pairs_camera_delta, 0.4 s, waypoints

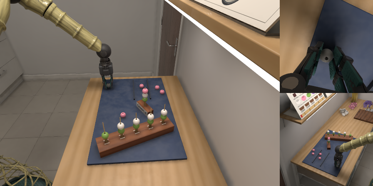R -209 -58 1095, 0 80 60, 99 -9 12, 26. Base. Camera 647, 0 -80 -59

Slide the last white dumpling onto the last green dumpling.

position x=+17 y=+12 z=-147 grip=-6 | base forward=+0 left=+0 turn_left=+0.0
